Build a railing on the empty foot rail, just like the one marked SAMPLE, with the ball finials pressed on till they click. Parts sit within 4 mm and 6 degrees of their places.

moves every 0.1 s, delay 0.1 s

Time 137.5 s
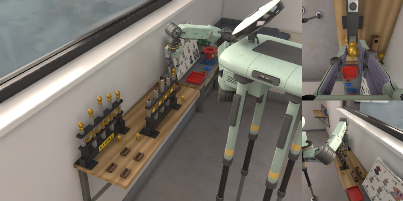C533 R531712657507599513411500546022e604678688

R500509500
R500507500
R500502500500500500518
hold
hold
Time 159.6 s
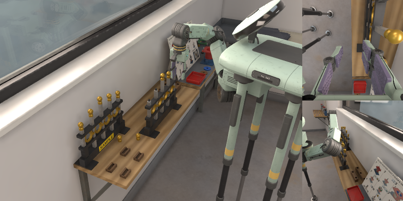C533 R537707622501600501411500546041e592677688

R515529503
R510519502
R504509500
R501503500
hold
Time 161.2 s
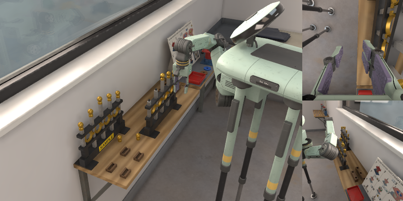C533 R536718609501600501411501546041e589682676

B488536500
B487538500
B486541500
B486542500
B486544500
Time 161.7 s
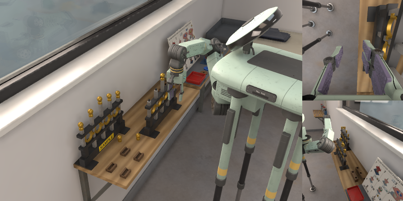C533 R528718589501600501411501546041e581682656

B485545500
B484546500
B484546500
B485545500
B485545500
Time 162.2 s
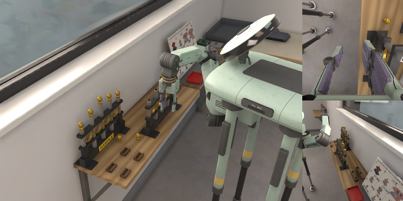C533 R517718563501600501411501546041e571682633

B486543500
B486542500
B487539500
B487537500
B488535500
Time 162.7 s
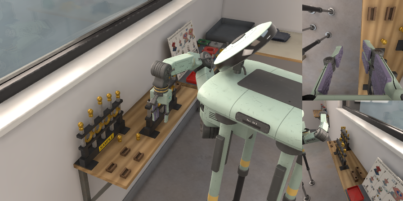C533 R509718545501600501411501546041e562682612

B489533500
B491529500
B492525500
B493521500
B494517500
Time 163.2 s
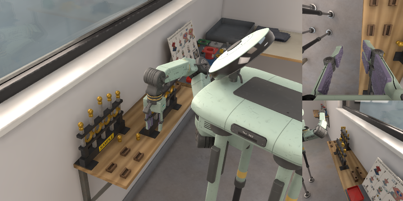C533 R502718531501600501411501546041e556682598

B495514500
B497509501
hold
hold
hold
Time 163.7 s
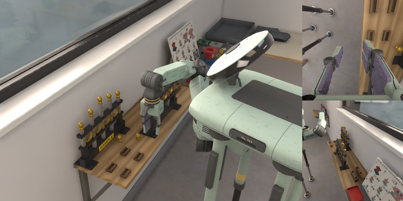C533 R501718526501600501411501546041e554682594

hold
hold
R495505506
R490510512500498500500
R486513515501492500500
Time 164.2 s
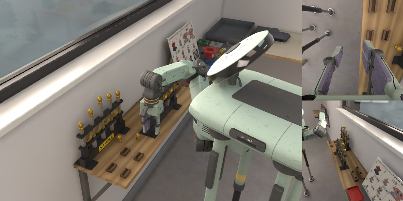C533 R499720529501600501411501545041e553684595

R485514516501485501500
R485515517502481501500e499511504
R485515518502480501500e504505502
R484515518502480501500e507499500
R484515518502481501500e504503501
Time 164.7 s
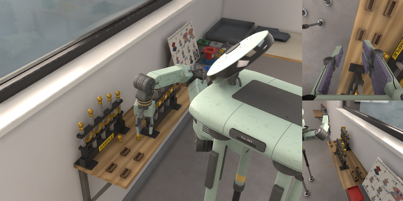C533 R490728538500600503401499515041e553690597

R484516519502481501500e502506502
R484515518502480501505e504502501
R484515518502480501500e503504502
R484515518502480501500
R484515518502481501500e498513504
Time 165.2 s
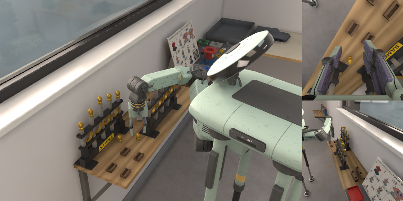C533 R482736547497600505402498479046e553694599

R484515518502481502500e504503501
R484515518502480502500e502502500
R484515518502480501500
R484516518502480501500
R485515517502481501500
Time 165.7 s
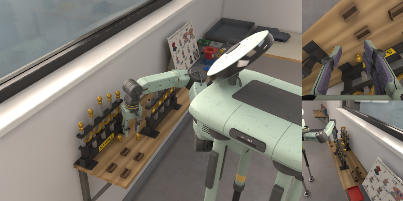C533 R473745557493600507416498446046e553699600

R484515517502480501500
R484515518502480501500
R484515518502480501500
R484515517502481501500
R485515517502482501500
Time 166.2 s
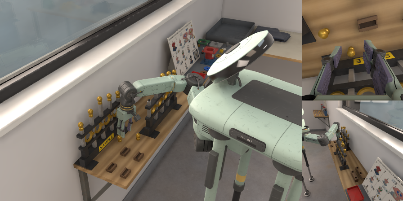C533 R465752566490599506440499420046e551707602

R486514516502483501500
R488511514501489501500
R490508510501495501500
R494505506
R498502502
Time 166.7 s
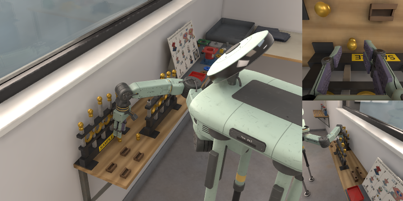C533 R459758572488599506455500411046e549711602

hold
hold
R499508501
R499515502
R498519502
R498517501
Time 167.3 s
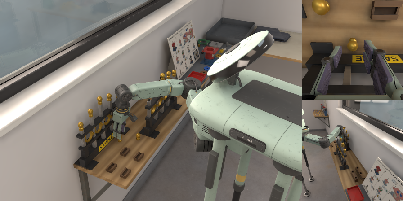C533 R458763573488599506455500411046e549713602

R498513501
R499510500
hold
R500501500
hold
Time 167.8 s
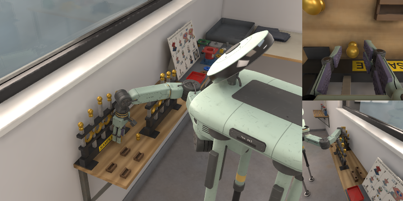C533 R458767573488599506455500411046e549715602

R500500501500500500460
R500500500500500500460
R500500500500500500460
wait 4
R500500500500500500460
hold
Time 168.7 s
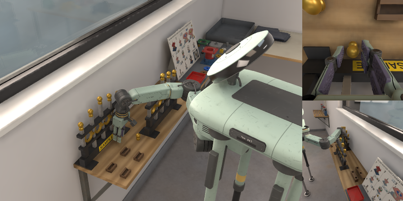C533 R458767573488599506455500411028e549715602

hold
hold
hold
hold
hold
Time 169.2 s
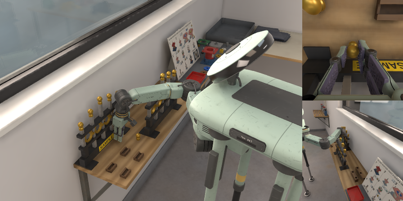C533 R458767573488599506455500411022e549715602

hold
hold
R501490500
R504479501
R510471504500501500500
R516469507500502500500
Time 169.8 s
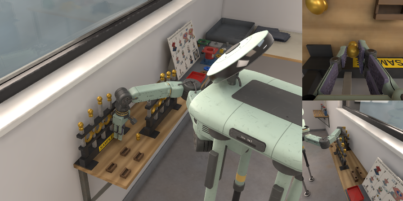C533 R459762573487599507455500411022e551711602

R519468510500507500500
R521467513499513500500
R521466516499517499500
R521464518500519499500
R520462519500519499500e520466491
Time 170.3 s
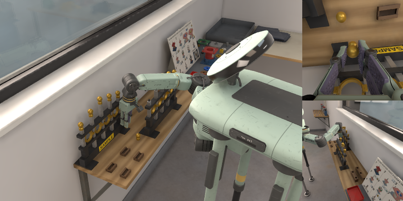C533 R469744580489599508438499422022e561702601

R520463519500519500500e521464489
R521462520500519500500e520470489
R522463520500519500500
R522463520500519499500
R523463519500519499500
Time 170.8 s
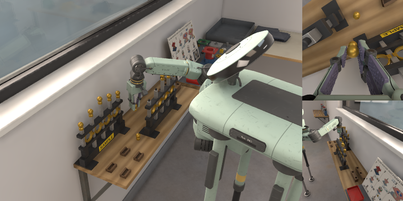C533 R480724590492599511415499448022e572687596

R524464519500519500500
R525467519501519500500
R527471518500518499500
R528475517500518499500
R529482516500517500500
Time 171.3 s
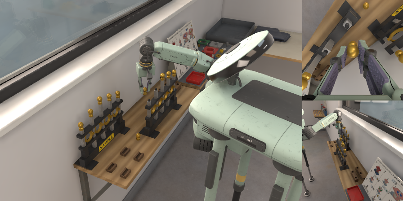C533 R493707600497599513402500479022e580679590

R526489514501514500500
R521496511
R516499508500503499500
R509501504
R503500501
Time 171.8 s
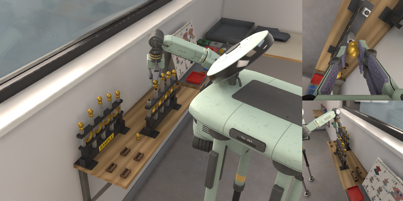C533 R505703606499599514400500496022e587678587

R500500500
hold
R500501500
R499505500501500501500
R499509501501499501500
R499512501
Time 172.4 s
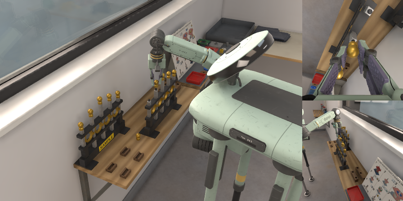C533 R505704607499599515400500496022e588679588

R500513500
R500512500
R500510500
R500507500
R500506501500500500500
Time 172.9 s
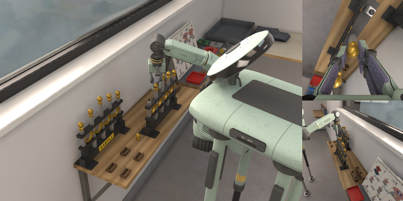C533 R505709606499599515400499495022e589681589

R500503501
R500499501
R500495501
R500492500
R500493500
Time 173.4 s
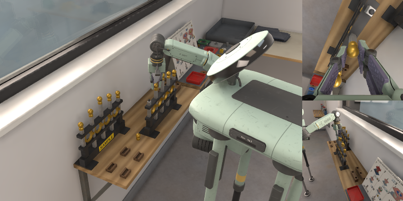C533 R505707607499599515400500495022e589681588

hold
hold
hold
R500505500
R500509500
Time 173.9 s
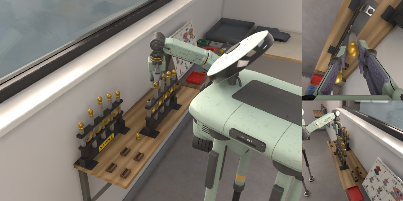C533 R505707607499599515400500495022e589681588

R500508500
R500503500500500500518
hold
hold
hold
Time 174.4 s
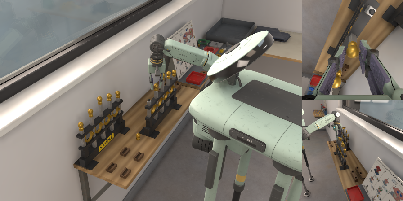C533 R505709607499599515400500495036e589681589

hold
hold
R500499500
R500492499
R500485498
R499486496
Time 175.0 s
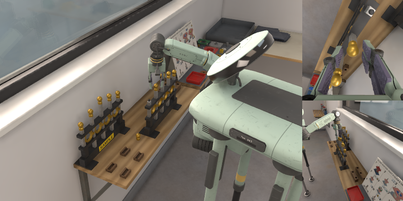C533 R505706606499599515400500495040e588680588

R498492493
R498497490500501500500
R497501488500503500500
R495505485499509501500e500492496
R493508483499515501500e498492496
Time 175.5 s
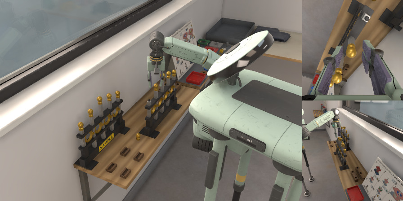C533 R503705601499599515400499501040e588677587

R491509481498518501500e492501504
R488510481498519502500e489506507
R486512481498520502500e489500504
R486513481498520501505
R485515482498520501500
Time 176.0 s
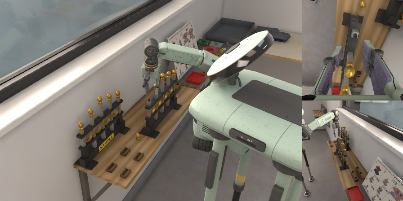C533 R497710591502599512406497535040e583676588

R485517484498519502500e487501504
R484519486498520502500e485509509
R484520487498520502500e486508508
R485522489498519502500e487507507
R486524490499519502500e487515511
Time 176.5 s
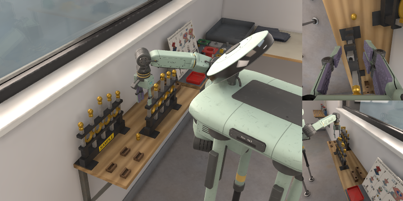C533 R489722583503600508427497568045e575678591

R487526491498519502500e488515510
R488527493498519502500e491509506
R490528494498520502500
R492529495499520502500e494513507
R493530496499520502500e493522510
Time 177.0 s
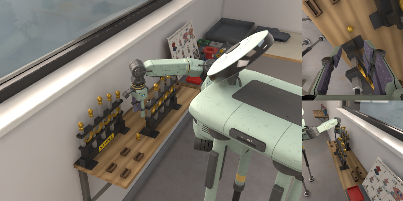C533 R484735580502600504453497588045e570684595

R493530495498519502500e495520509
R495530495498519502500
R497529496498519502500
R499527497498518501500
R500524498499515501500
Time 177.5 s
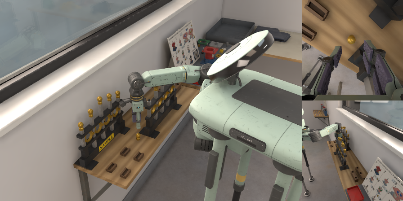C533 R481751577501600501486500599045e569691598

R500521498500509501500
R501517498
R501510499
hold
hold
